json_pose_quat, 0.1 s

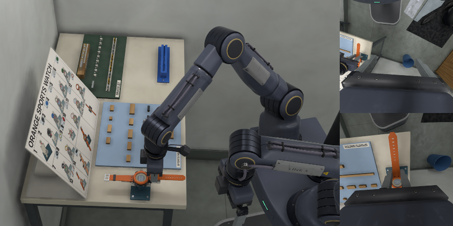R 518 -77 84, 0 0 -100, 26 97 0, 21. L 399 198 321, 0 0 -100, 0 100 0, 110. Base. Camera 763 766 1384, -21 -63 -75, -97 25 6
{"right": {"position": [0.518, -0.077, 0.084], "rotation": [0.002, -0.130, -0.992, 0.000], "gripper": 0.021}, "left": {"position": [0.399, 0.198, 0.321], "rotation": [0.001, 0.000, -1.000, 0.000], "gripper": 0.110}, "base": [0.000, 0.000, 0.000]}

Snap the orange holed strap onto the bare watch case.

{"right": {"position": [0.519, -0.078, 0.081], "rotation": [0.002, -0.131, -0.991, 0.000], "gripper": 0.015}, "left": {"position": [0.400, 0.198, 0.321]}}
